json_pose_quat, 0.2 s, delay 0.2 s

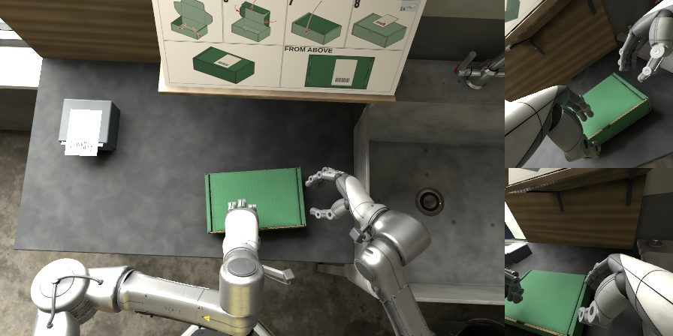R 632 -230 107, -6 64 -77, 100 3 -6, 46, tips 14 22 134, 24 85 135, 6 85 135, -11 85 131. L 557 -81 115, -3 -1 -100, -100 -8 3, 48, tips 13 -19 134, 25 -82 136, 6 -83 135, -12 -84 131. Base. Camera 500 -85 1079, 20 0 -98, 1 -100 1
{"right": {"position": [0.632, -0.230, 0.107], "rotation": [0.263, -0.662, -0.667, -0.218], "gripper": 0.046, "thumb": [0.014, 0.022, 0.134], "index": [0.024, 0.085, 0.135], "middle": [0.006, 0.085, 0.135], "ring": [-0.011, 0.085, 0.131]}, "left": {"position": [0.557, -0.081, 0.115], "rotation": [0.013, 0.733, -0.680, -0.008], "gripper": 0.048, "thumb": [0.013, -0.019, 0.134], "index": [0.025, -0.082, 0.136], "middle": [0.006, -0.083, 0.135], "ring": [-0.012, -0.084, 0.131]}, "base": [0.000, 0.000, 0.000]}

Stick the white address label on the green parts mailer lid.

{"right": {"position": [0.632, -0.229, 0.120], "rotation": [0.221, -0.563, -0.774, -0.185], "gripper": 0.024, "thumb": [0.015, 0.033, 0.134], "index": [0.025, 0.071, 0.135], "middle": [0.006, 0.071, 0.135], "ring": [-0.011, 0.072, 0.131]}, "left": {"position": [0.578, 0.015, 0.122], "rotation": [-0.064, 0.721, -0.687, 0.068], "gripper": 0.035, "thumb": [0.014, -0.024, 0.134], "index": [0.025, -0.076, 0.136], "middle": [0.006, -0.076, 0.135], "ring": [-0.012, -0.076, 0.131]}}
